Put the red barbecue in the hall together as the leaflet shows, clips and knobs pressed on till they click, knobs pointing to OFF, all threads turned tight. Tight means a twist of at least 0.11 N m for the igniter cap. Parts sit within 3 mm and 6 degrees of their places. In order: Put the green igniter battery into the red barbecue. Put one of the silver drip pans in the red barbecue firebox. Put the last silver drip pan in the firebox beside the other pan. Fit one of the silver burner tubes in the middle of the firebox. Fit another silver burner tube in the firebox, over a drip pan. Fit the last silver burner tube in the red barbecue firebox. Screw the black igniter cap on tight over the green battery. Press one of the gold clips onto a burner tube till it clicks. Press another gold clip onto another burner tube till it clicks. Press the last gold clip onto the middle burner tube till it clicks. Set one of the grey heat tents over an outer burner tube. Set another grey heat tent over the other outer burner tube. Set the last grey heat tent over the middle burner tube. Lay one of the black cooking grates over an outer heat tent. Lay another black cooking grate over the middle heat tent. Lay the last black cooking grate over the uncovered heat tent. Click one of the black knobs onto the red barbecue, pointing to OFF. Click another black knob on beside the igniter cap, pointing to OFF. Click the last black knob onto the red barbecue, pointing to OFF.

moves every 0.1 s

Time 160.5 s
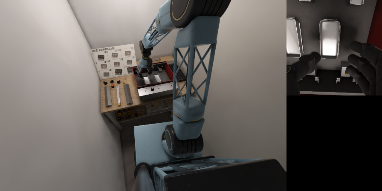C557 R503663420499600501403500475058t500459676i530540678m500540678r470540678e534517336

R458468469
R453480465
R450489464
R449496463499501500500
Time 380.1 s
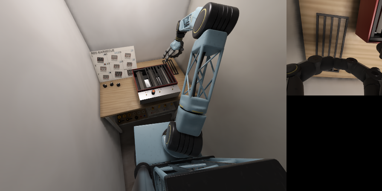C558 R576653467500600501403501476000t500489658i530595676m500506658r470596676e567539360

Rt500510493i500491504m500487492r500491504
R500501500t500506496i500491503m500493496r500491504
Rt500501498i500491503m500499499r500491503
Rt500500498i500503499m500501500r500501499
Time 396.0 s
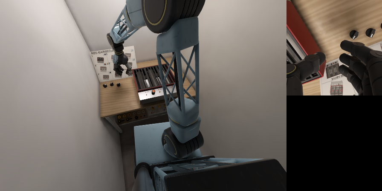C558 R454645407500600501403500524029t500469676i530521679m500521679r470521678e514516328

R481510501500510501500t500507497i500495498m500495498r500495498
R482511502500510501500t500502500i500500499m500499500r500499500
R483512502501510501500t500504500i500501500
R483512501501509500500t500502501i500502501m500502501
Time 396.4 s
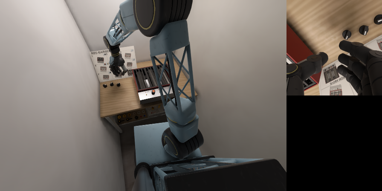C557 R446650408499600501408499540020t500475675i530519677m500519678r470519678e509519331

R484514501500508500500t500501500m500500499
R485515500500507501500t500507498i500496499m500496498r500496498
R488517501500507501500t500501500i500500501m500501500r500501500
R489517501501506501500t500501500i500499500m500500501r500500499
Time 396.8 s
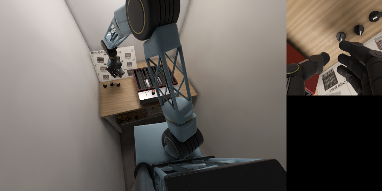C558 R439656408499600501413499550015t500479675i530518678m500517677r470517677e503523334

R488518501500506500500t500499501i500502500m500502501r500502501
R489519500500505500500i500501500
R491518500500505501500m500501500
R494517500501504501500
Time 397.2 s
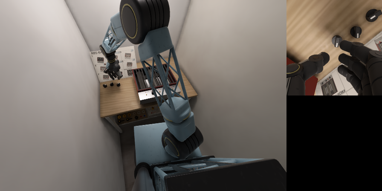C558 R435664408499600501417498556018t500478675i530519678m500519678r470520678e499528337

R496517501501503501500
R496519501500502500500
R496518500500502500500
R496517500500503500500
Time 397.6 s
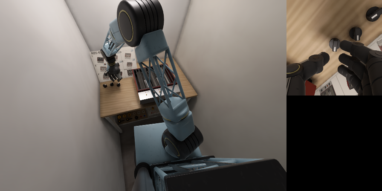C558 R433671408499600501420498560018t500478676i530520678m500520678r470520678e495531340

R497514499
R498512500
R500509500500501501500
R501509500
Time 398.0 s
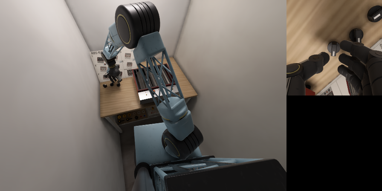C558 R432676408498600501421498561018t500478676i530520678m500520678r470520678e493534342

R500509500500501500500
R499509500
R499505500501501500500
hold
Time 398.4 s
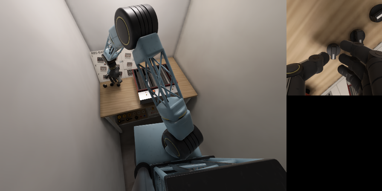C558 R432680408498600501422498562018t500478676i530520678m500520678r470520678e492535342

hold
hold
R501506500
R501512500
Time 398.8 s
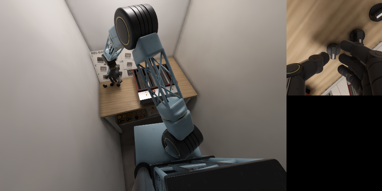C557 R432681408498600502422497563018t500478676i530520678m500520678r470520678e492536343

R501515500
R500515500
R500512499
R500509500
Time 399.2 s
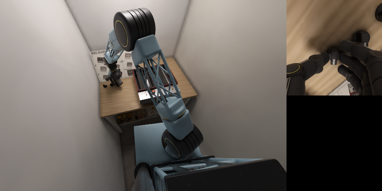C557 R432687408498600502422498563018t500478676i530520678m500520678r470520678e490539345

hold
R501501500
hold
hold
Rt500503500i500496500m500497500r500496500
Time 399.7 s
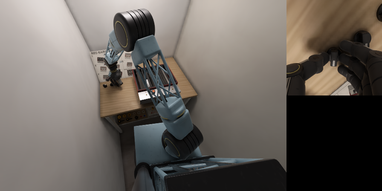C557 R432688408498600502422497563018t500478676i530519678m500520678r470519678e490539345

Rt500504500i500495500m500495500r500495500
Rt500504500i500495500r500494500
Rt500499500i500496500m500495500
Rt500502499i500499499m500499499r500499499
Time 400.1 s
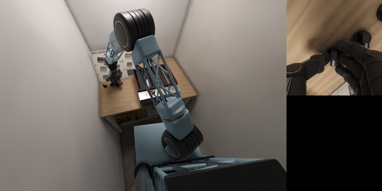C557 R432687408498600502422497563012t500480676i530514678m500515678r470514678e490539345

Rt500507497i500497498m500497498r500498498
Rt500512496i500495498m500496498r500496498
Rt500512495i500495498m500494498r500495498
R500495500t500510496m500493498
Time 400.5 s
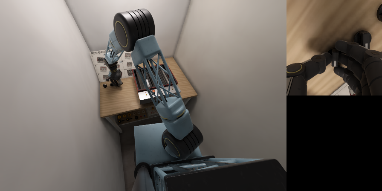C557 R432688408498600502422497563010t500484674i530509676m500517678r470510676e490539345

R500487500m500491497r500497499
R501473499500499500500t500509497i500499500
R504458497500497500500m500490497
R511447493499495500500
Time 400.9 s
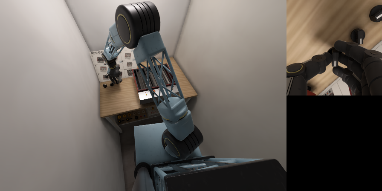C558 R433678408498600502421497561010t500484675i530508676m500517678r470508675e494534341

R519442488499493500500i500499500
R529444482500490500500t500509496m500489497r500499500
R538451475500487499500
R546462469499484499500
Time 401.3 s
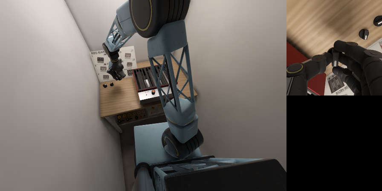C557 R446653399498600502412497547010t500484675i530507676m500517678r470507675e507519329

R552472467499481499500
R555481465499478500500
R556488463499477499500
R557494462498477499500
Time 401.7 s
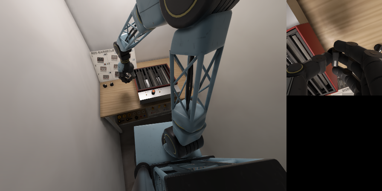C557 R468646385497600502402497519010t500484675i530507676m500517678r470507675e524507313

R557497462498477499500
R558499462499477499500
R558501462499479499500
R554506464499482499500
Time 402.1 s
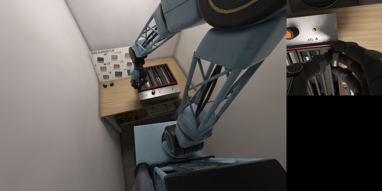C557 R492646369498600501401498488010t500484675i530507676m500517678r470507675e535500297

R549515469499486500500
R536522476499490500500
R520524487499495499500i500499500m500488496
R508518495
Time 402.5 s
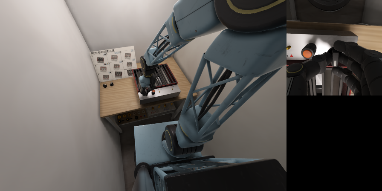C557 R504655361497600500403497476010t500484675i530507676m500517678r470507675e538499291

R502509499500499499500
hold
hold
hold
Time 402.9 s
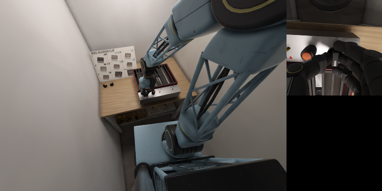C557 R505656361498600500403498475010t500484675i530507675m500517678r470507675e538499293

R501501500499500501500
R502502500499500504500
R503503501499500504500
R502504501
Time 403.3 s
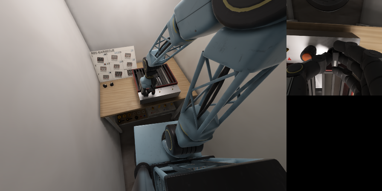C557 R505657361494600499403494475010t500484675i530507675m500517678r470507675e539499294

R500505500500500501500
R500506500
R500506499
R500506500
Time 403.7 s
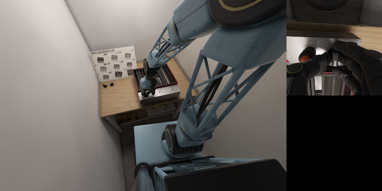C557 R505659361494600499403493475010t500484675i530507675m500517678r470507675e539500296

R500506500
R500506500
R500506500
R500505500
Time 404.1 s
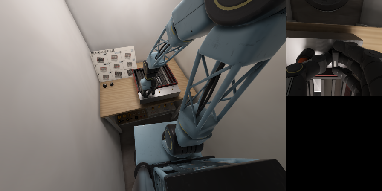C557 R505661361494600499403493475010t500484675i530507675m500517678r470507675e538500298

R500506500
R500507500
R500500500t500511495m500491497
hold
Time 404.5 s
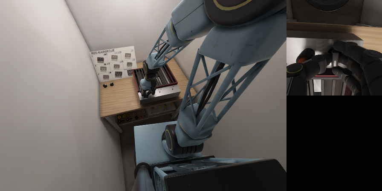C558 R505662361494600499403494475010t500484675i530507675m500517678r470507675e538500298

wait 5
R500498500
R500497500
R500497500
Rt500511496m500490497
